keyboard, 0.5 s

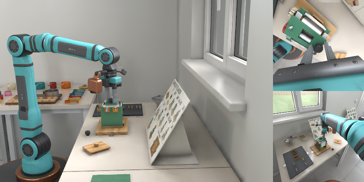R -138 428 1560, 0 100 0, 78 0 -63, 35. Camera 586, 0 24 97, 100 2 0

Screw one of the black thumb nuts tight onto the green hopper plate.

> r1 q58
